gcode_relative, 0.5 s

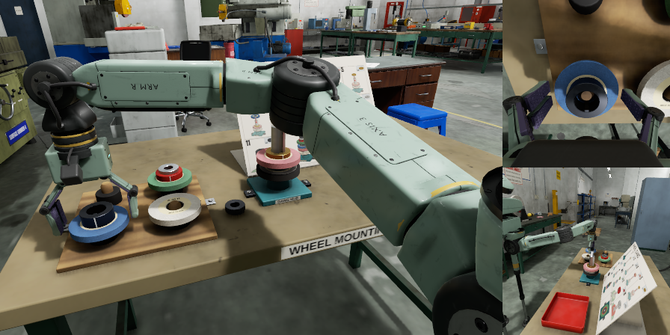R 741 289 39, 0 0 -100, -17 -98 0, 112. Base. Camera 188 247 359, 81 -40 -42, -45 -89 -3

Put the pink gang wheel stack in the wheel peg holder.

G91 G1 X0.3 Y-1.8 Z36.0 A0.3 B-0.3 C0.0 S111.9
